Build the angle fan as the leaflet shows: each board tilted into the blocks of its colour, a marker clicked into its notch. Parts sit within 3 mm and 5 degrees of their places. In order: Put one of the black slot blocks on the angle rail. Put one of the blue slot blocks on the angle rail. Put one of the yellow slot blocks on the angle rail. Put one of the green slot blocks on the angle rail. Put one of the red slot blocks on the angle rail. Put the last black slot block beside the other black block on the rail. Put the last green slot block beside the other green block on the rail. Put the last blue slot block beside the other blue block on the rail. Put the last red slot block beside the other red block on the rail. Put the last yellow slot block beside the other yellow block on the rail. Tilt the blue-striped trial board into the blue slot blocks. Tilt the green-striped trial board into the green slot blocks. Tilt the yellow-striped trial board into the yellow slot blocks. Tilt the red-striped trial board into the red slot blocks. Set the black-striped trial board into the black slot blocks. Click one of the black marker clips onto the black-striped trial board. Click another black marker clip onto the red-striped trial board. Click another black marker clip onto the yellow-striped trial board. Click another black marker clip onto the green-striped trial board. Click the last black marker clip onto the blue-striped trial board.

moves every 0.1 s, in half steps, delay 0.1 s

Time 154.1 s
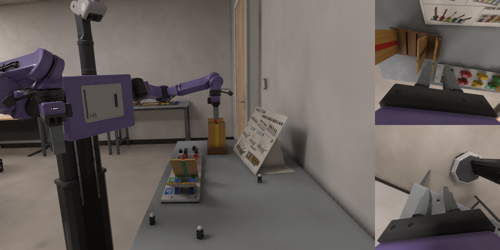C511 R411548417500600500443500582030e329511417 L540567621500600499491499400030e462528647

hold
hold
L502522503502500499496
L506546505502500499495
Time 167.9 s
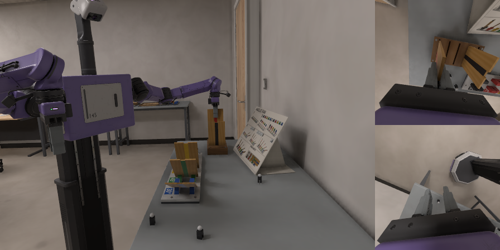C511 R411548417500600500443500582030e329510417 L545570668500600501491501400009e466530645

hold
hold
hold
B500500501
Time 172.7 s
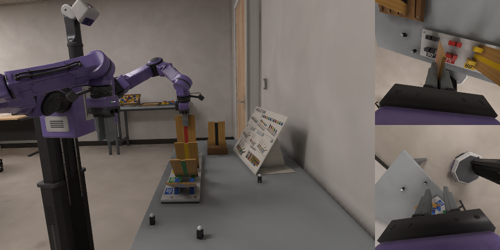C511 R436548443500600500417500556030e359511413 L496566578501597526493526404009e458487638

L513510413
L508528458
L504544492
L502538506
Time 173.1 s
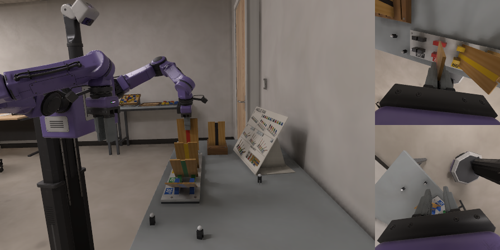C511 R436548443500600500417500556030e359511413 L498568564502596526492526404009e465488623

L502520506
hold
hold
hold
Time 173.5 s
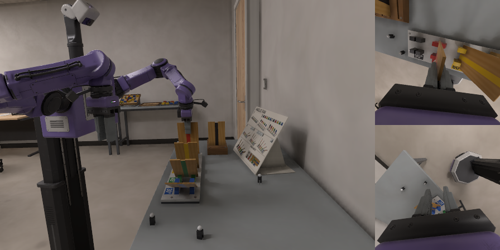C511 R436548443500600500417500556030e359511413 L499572565502597526492526404009e466490623

L502506499
L502512499
L500516500
L501516502
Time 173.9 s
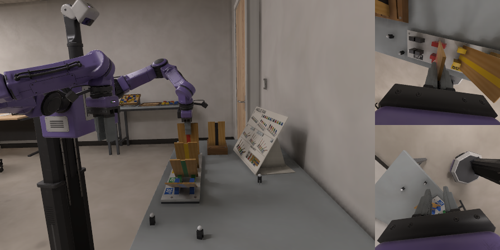C511 R436548443500600500417500556030e359511413 L499574565502597526492526404009e466491623

L501516504
L501518504
L499516506
L499516506
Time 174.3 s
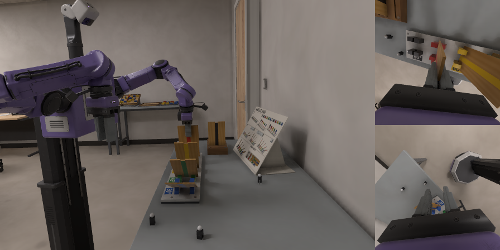C511 R436548443500600500417500556030e359511413 L499577565502597526492526404009e467492623

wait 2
L500500500
hold
L500500500
L500502500
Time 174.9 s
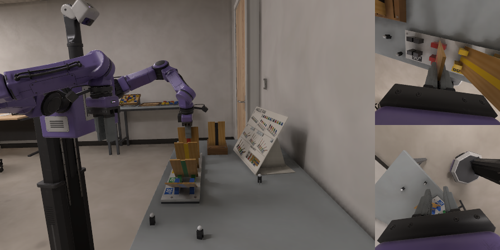C511 R436548443500600500417500556030e359511413 L499578566502597526492526404009e467493623

L499508503
L501516504500502500500
L499520506
L501520504
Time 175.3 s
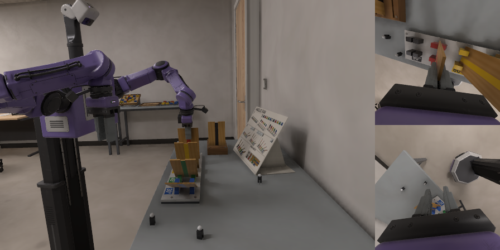C511 R436548443500600500417500556030e359511413 L499580566502597526492526404009e467494623

L501514504
L501510504
L499504503
L500500500500500500521
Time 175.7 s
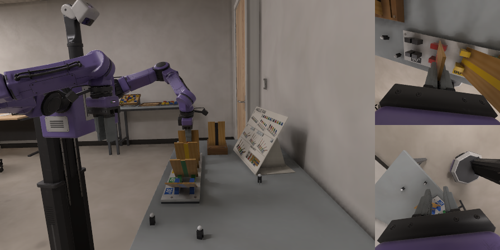C511 R436548443500600500417500556030e359511413 L499583567502597526491526404009e467495623

hold
hold
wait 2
L498498501
L499492498
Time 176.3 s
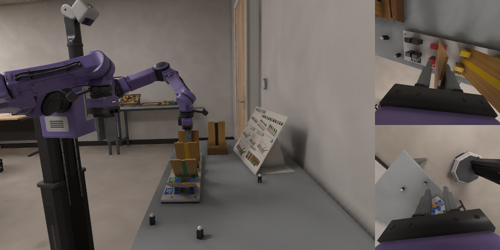C511 R436548443500600500417500556030e359511413 L499583567502597526491526404030e467495623

L499466491
L499438484
L498420479
L499420481
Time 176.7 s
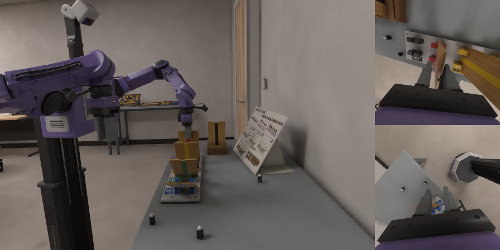C511 R436548443500600500417500556030e359511413 L499576565502597526491526404030e467493623

L508432502
L524444527498500501500
L545452566494498502500
L563454595489498502500
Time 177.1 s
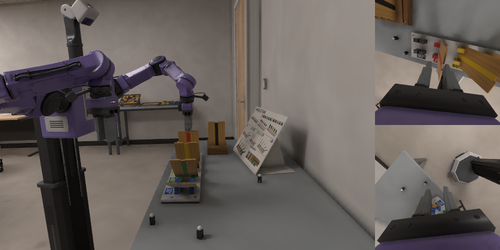C511 R436548443500600501417500556030e359511413 L501564566502597525491525404030e464487624

L573458617487500502500
L578464624486500500500
L578476628487500499500
L579488630488500501500
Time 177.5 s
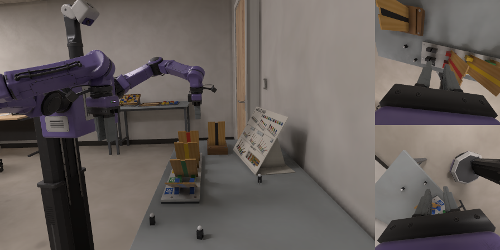C511 R436548443500600500417500556030e359511413 L514557587501599517491517402030e458487637

L579498630488500501500
L580508632487500502500
L578520631486500500500
L576530629487500499500
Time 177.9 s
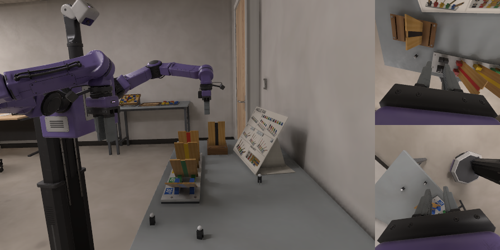C511 R436548443500600500417500556030e359511413 L528556610500600508491508401030e455491645

L571538618489500498500
L564544604492500498500
L544546572494500499500
L527544542
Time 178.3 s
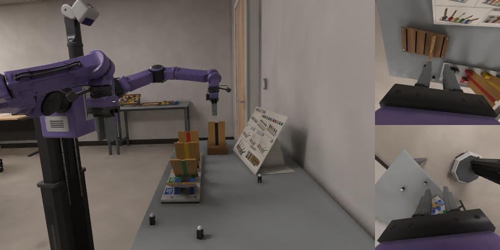C511 R436548443500600500417500556030e359511413 L540563631500600501492501400030e457497645

L511530517
hold
hold
hold
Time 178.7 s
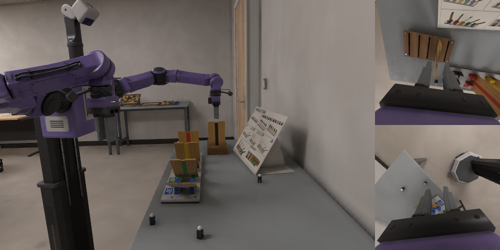C511 R436548443500600500417500556030e359511413 L542568634500600500491500400030e460501643

hold
L500524500500500500496
L500548500500502500495
L498566501
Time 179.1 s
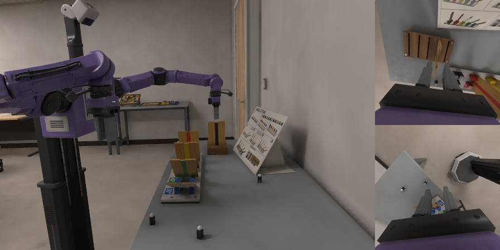C511 R436548443500600500417500556030e359511413 L542570634500600500491500400025e460501644

L500568500500500500500
L500564500
L500558500
L500544500
